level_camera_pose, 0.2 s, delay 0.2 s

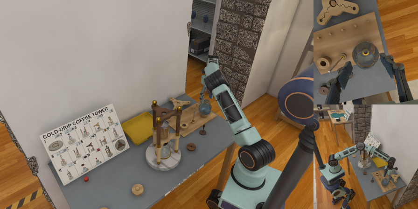R 334 918 1226, 0 100 -1, 80 0 60, 78. Base. Camera 1846, 0 62 78, 100 1 0
R583730557500600499580500560078 B500500500

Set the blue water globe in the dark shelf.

R583734557500600500580500560078
